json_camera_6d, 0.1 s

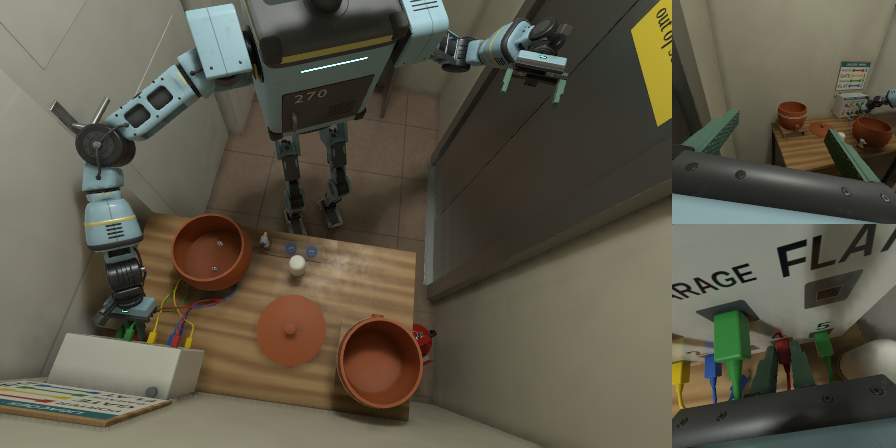R -553 305 934, -13 87 48, -99 -14 -1, 17. L 478 -317 832, -40 86 -30, -91 -33 27, 110. Base. Camera 1103, 7 -37 -93
{"right": {"position": [-0.553, 0.305, 0.934], "rotation": [-0.058, 0.474, -0.879, -0.990, -0.143, -0.012], "gripper": 0.017}, "left": {"position": [0.478, -0.317, 0.832], "rotation": [-0.130, -0.381, -0.916, -0.905, -0.331, 0.266], "gripper": 0.110}, "base": [0.000, 0.000, 0.000]}

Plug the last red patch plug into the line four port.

{"right": {"position": [-0.554, 0.306, 0.933], "rotation": [-0.059, 0.477, -0.877, -0.989, -0.144, -0.012], "gripper": 0.029}, "left": {"position": [0.478, -0.316, 0.832], "rotation": [-0.130, -0.381, -0.916, -0.905, -0.331, 0.266], "gripper": 0.110}, "base": [0.000, 0.000, 0.000]}
